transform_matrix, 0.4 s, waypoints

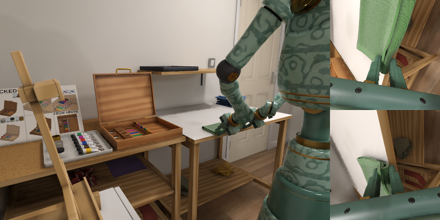R 413 -97 18, 75 -1 -66, -66 0 -75, 19. L 411 122 17, 74 0 -67, -67 0 -74, 18. Base. Camera -347 945 397, 83 -51 -23, -53 -85 0
right matrix: -0.001 -0.665 0.747 0.413 -1.000 -0.005 -0.006 -0.097 0.007 -0.747 -0.665 0.018; gripper: 0.019
left matrix: -0.005 -0.670 0.743 0.411 -1.000 0.003 -0.004 0.122 0.001 -0.743 -0.670 0.017; gripper: 0.018
base: 0.000 0.000 0.000

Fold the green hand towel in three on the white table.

right matrix: -0.002 -0.665 0.747 0.407 -1.000 -0.004 -0.006 -0.097 0.007 -0.747 -0.665 0.018; gripper: 0.018
left matrix: -0.005 -0.670 0.742 0.405 -1.000 0.003 -0.004 0.122 0.001 -0.742 -0.670 0.017
